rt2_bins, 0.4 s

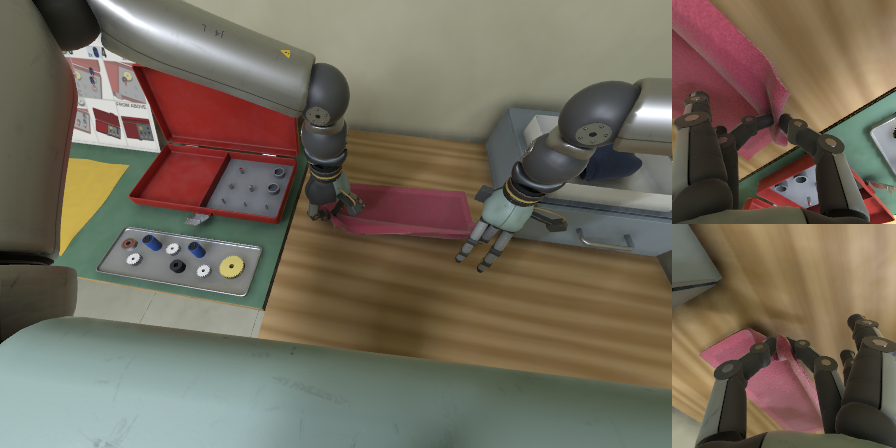R 450 -283 72, 1 0 -100, -92 39 -1, 0, tips 0 -15 146, 23 77 145, 0 3 146, -23 77 145. L 464 65 68, 0 1 -100, -67 74 1, 2, tips 0 1 142, 23 -87 141, 0 -18 144, -23 -78 145. Base. Camera 124 6 585, 52 6 -85, 11 -99 0

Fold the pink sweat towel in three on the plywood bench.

0 89 130 98 128 128 128 255 128 128 128 128 128 128 128 128 128 128 128 128 89 130 99 128 128 128 255 128 128 128 128 128 128 128 128 128 128 128 128 128 128 128
